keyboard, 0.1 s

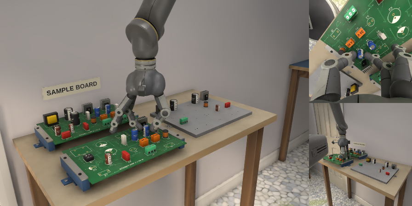R -32 345 756, -2 100 0, -99 -2 13, 21, tips 0 -23 175, 30 95 176, 0 21 178, -30 95 176. Base. Camera 404, -1 34 94, 100 2 0

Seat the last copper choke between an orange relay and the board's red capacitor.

> z10 index 0 4 -3 ring 0 5 -4
